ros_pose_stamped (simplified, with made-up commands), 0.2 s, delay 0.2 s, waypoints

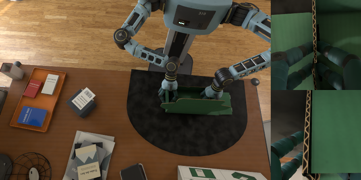R 545 -33 39, 60 11 -79, -18 98 0, 28, tips 19 -22 131, 19 23 131, -19 20 130, -19 -22 131. L 499 195 28, 28 3 -96, 10 -99 0, 0, tips 19 5 130, 19 -7 130, -19 -8 126, -19 6 127. Base. Camera 859 -129 980, -33 -10 -94, -24 97 -2
right_pose: {position: {x: 0.5447, y: -0.0330, z: 0.0388}, orientation: {x: -0.083, y: 0.942, z: 0.028, w: 0.323}}
right_gripper: {position: 0.0281}
right_thumb: {thumb_x: 0.0187, thumb_y: -0.0216, thumb_z: 0.1313}
right_index: {index_x: 0.0186, index_y: 0.0227, index_z: 0.1314}
right_middle: {middle_x: -0.0186, middle_y: 0.0197, middle_z: 0.1303}
right_ring: {ring_x: -0.0186, ring_y: -0.0216, ring_z: 0.1309}
left_pose: {position: {x: 0.4992, y: 0.1946, z: 0.0283}, orientation: {x: -0.989, y: -0.051, z: -0.141, w: 0.006}}
left_gripper: {position: 0.0000}
left_thumb: {thumb_x: 0.0194, thumb_y: 0.0051, thumb_z: 0.1297}
left_index: {index_x: 0.0186, index_y: -0.0070, index_z: 0.1299}
left_middle: {middle_x: -0.0186, middle_y: -0.0078, middle_z: 0.1264}
left_ring: {ring_x: -0.0186, ring_y: 0.0060, ring_z: 0.1267}
base: {forward: 0.0000, left: 0.0000, turn_left: 0.000}

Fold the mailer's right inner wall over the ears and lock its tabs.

right_pose: {position: {x: 0.5599, y: -0.0286, z: 0.0476}, orientation: {x: -0.087, y: 0.930, z: 0.036, w: 0.355}}
right_gripper: {position: 0.0267}
right_thumb: {thumb_x: 0.0187, thumb_y: -0.0211, thumb_z: 0.1309}
right_index: {index_x: 0.0186, index_y: 0.0202, index_z: 0.1302}
right_middle: {middle_x: -0.0186, middle_y: 0.0205, middle_z: 0.1306}
right_ring: {ring_x: -0.0186, ring_y: -0.0221, ring_z: 0.1311}
left_pose: {position: {x: 0.4992, y: 0.1947, z: 0.0248}, orientation: {x: -0.990, y: -0.046, z: -0.136, w: 0.005}}
left_thumb: {thumb_x: 0.0186, thumb_y: -0.0182, thumb_z: 0.1155}
left_index: {index_x: 0.0186, index_y: 0.0298, index_z: 0.1001}
left_middle: {middle_x: -0.0186, middle_y: 0.0062, middle_z: 0.1189}
left_ring: {ring_x: -0.0186, ring_y: -0.0084, ring_z: 0.1189}
